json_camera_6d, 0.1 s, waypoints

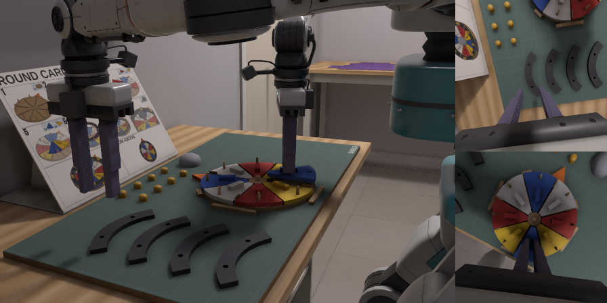R 127 29 915, 2 96 29, 6 -29 95, 11. L -206 56 707, 2 96 29, 90 11 -42, 43. Base. Camera 359, -2 -96 -29
{"right": {"position": [0.127, 0.029, 0.915], "rotation": [-0.998, 0.002, 0.060, 0.057, -0.292, 0.955], "gripper": 0.011}, "left": {"position": [-0.206, 0.056, 0.707], "rotation": [0.432, -0.271, 0.860, 0.901, 0.106, -0.420], "gripper": 0.043}, "base": [0.000, 0.000, 0.000]}

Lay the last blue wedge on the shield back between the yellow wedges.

{"right": {"position": [0.127, 0.036, 0.917], "rotation": [-0.999, 0.006, 0.046, 0.042, -0.290, 0.956], "gripper": 0.009}, "left": {"position": [-0.205, 0.056, 0.707], "rotation": [0.429, -0.268, 0.863, 0.903, 0.107, -0.415], "gripper": 0.043}, "base": [0.000, 0.000, 0.000]}
